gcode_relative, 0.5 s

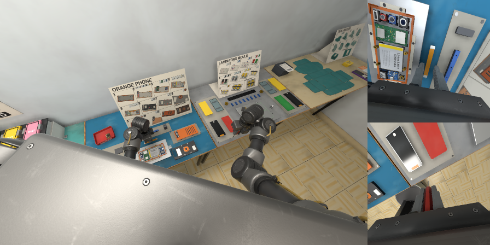R 532 -211 141, 0 0 -100, 36 -93 0, 16. L 390 334 37, 0 0 -100, 80 60 0, 24. Base. Camera 115 17 841, 50 13 -86, 26 -97 0

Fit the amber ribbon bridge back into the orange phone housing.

T1 G91 G1 X0.0 Y0.0 Z0.0 A0.0 B0.0 C0.0 S0.4
T2 G91 G1 X-0.6 Y0.0 Z-22.5
